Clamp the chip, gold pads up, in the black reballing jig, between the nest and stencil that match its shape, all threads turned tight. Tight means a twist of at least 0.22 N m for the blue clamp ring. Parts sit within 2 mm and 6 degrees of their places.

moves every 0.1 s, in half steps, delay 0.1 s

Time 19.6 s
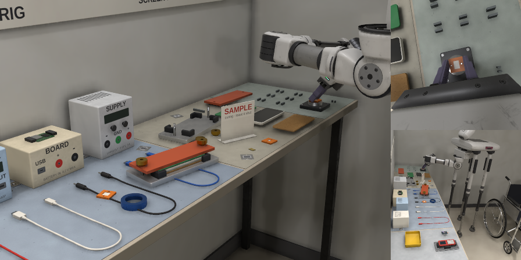C519 R608620685454582535560500580033e559561615

R500500500
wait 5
R500500500500500500513
hold
hold
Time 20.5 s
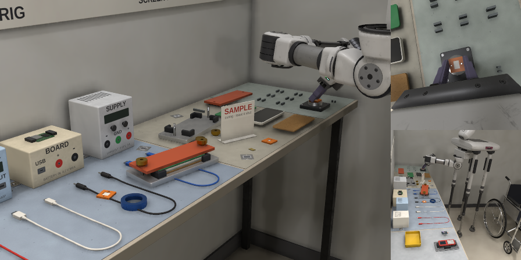C519 R608620685454582535560500580037e559561615

hold
hold
hold
R500498500
R500480497
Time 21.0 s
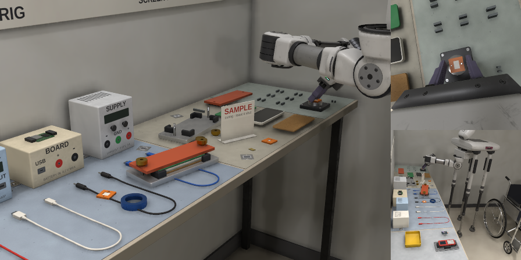C519 R608620685454582535560500580046e559561615

R498462493501498498500
R483450474507494488500
R467452451514490476497
R452468429524488463500
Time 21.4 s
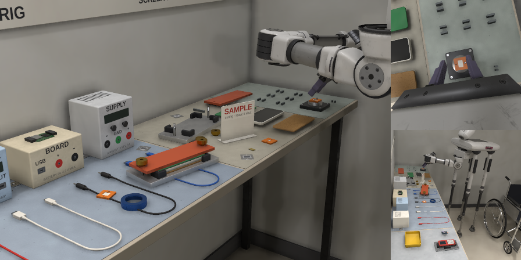C519 R605611680460584537557491582046e551558609

R448486418531486458500
R443498411535486456500e391556352
R443502408535484459500e406562339
R441502404521478463500e430558344
